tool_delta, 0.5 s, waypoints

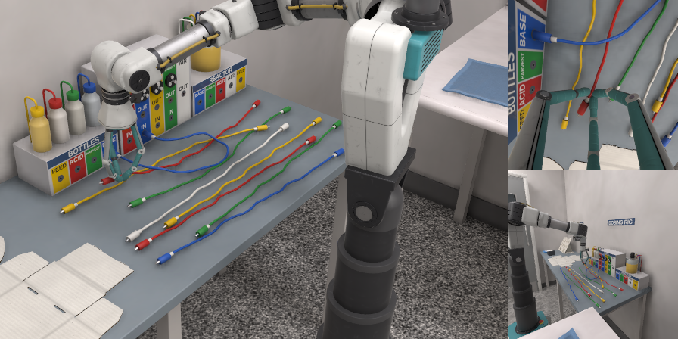R -279 957 1401, -2 100 1, 59 2 -81, 3, tips 0 -13 199, 3 2 200, -6 4 198. Base. Camera 1795, 2 55 83, 100 -3 0

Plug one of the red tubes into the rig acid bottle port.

R489494484503499548498t500505499i493495497m503497498 B500501500
